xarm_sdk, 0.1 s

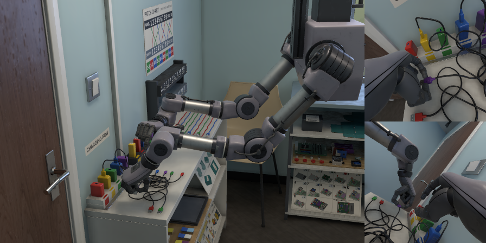R 647 70 140, 27 68 -68, 21 64 74, 8, tips 21 28 125, 22 67 125, 5 34 76, -11 32 67, -26 33 61. L 667 221 38, -2 -16 -99, -99 -11 4, 3, tips 15 -33 108, 22 -58 110, 5 -45 63, -12 -42 56, -28 -40 51. Base. Camera 408 1568 785, 6 -94 -34, -100 -6 -3
right.set_servo_cartesian([646.9, 70.2, 140.4, 132.6, 1.7, 159.8])
right.set_gripper_position(68)
right.move_thumb(21.0, 27.5, 124.6)
right.move_index(22.2, 66.6, 125.5)
right.move_middle(5.0, 33.9, 76.2)
right.move_ring(-10.6, 32.3, 67.1)
right.move_little(-26.0, 32.7, 60.7)
left.set_servo_cartesian([666.6, 220.9, 37.5, 177.8, -8.9, -83.6])
left.set_gripper_position(30)
left.move_thumb(15.2, -32.9, 108.2)
left.move_index(21.8, -58.0, 110.1)
left.move_middle(5.0, -44.7, 63.3)
left.move_ring(-11.7, -42.5, 55.8)
left.move_little(-27.7, -39.8, 51.2)
base.move(0.0, 0.0, 0.0)

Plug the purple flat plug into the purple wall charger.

right.set_servo_cartesian([647.1, 70.3, 140.4, 132.6, 1.8, 159.8])
right.set_gripper_position(70)
right.move_thumb(20.7, 27.4, 124.4)
right.move_index(22.5, 66.5, 125.5)
right.move_middle(5.0, 33.7, 76.7)
right.move_ring(-10.1, 31.7, 67.9)
right.move_little(-26.3, 32.7, 60.8)
left.set_servo_cartesian([663.9, 191.7, 51.0, 173.9, -15.4, -77.2])
left.set_gripper_position(3)
left.move_thumb(16.6, -39.6, 105.9)
left.move_index(21.9, -51.1, 106.7)
left.move_middle(5.0, -44.7, 63.2)
left.move_ring(-11.6, -42.0, 55.7)
left.move_little(-27.5, -39.9, 51.1)
base.move(0.0, 0.1, 0.0)
